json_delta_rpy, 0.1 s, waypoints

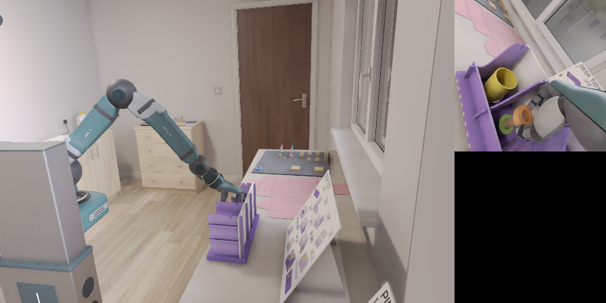R 234 -561 112, -8 -8 -99, 41 -91 4, 23, tips 16 20 124, 16 73 125, 7 45 62. Base. Camera -848 -751 669, 94 18 -28, 17 -98 -5

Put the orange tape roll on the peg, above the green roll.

{"arm": {"position": {"x": -0.6, "y": 1.0, "z": -5.7}, "rotation": {"roll": 0.0, "pitch": 0.0, "yaw": -0.2}, "grip": 0.09, "thumb": {"thumb_x": 1.2, "thumb_y": 12.9, "thumb_z": -2.7}, "index": {"index_x": 1.5, "index_y": -13.2, "index_z": -2.2}, "middle": {"middle_x": 0.0, "middle_y": 0.0, "middle_z": -0.1}}, "base": {"forward": 0.3, "left": 0.0, "turn_left": 0.0}}
